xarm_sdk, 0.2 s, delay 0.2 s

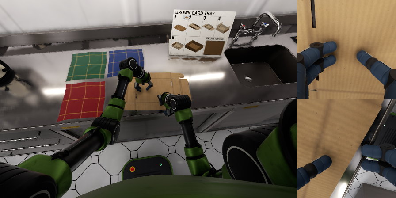R 437 -157 6, 7 6 -100, -93 -36 -9, 39, tips 0 -29 129, 12 27 131, -12 27 131. L 592 -51 19, 0 0 -100, -11 -99 0, 30, tips 0 24 145, 12 -23 146, -12 -23 146. Base. Camera 97 -10 773, 48 -7 -88, -15 -99 0
right.set_servo_cartesian([437.0, -156.8, 5.5, -174.9, 2.0, -68.9])
right.set_gripper_position(264)
right.move_thumb(0.0, -28.8, 129.2)
right.move_index(11.5, 27.5, 130.8)
right.move_middle(-11.5, 27.5, 130.8)
left.set_servo_cartesian([591.9, -50.5, 19.5, 179.9, -0.2, -6.4])
left.set_gripper_position(202)
left.move_thumb(0.0, 24.2, 145.2)
left.move_index(11.5, -22.8, 146.3)
left.move_middle(-11.5, -23.1, 146.2)
base.move(0.0, 0.0, 0.0)

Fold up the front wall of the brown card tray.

right.set_servo_cartesian([437.7, -156.4, 1.3, -174.9, 2.0, -68.9])
right.move_thumb(0.0, -29.0, 129.3)
right.move_index(11.5, 27.8, 130.4)
right.move_middle(-11.5, 27.8, 130.4)
left.set_servo_cartesian([591.2, -49.8, 15.8, 180.0, -0.1, -6.4])
left.set_gripper_position(215)
left.move_thumb(0.0, 24.8, 146.0)
left.move_index(11.5, -22.7, 146.7)
left.move_middle(-11.5, -24.6, 147.5)
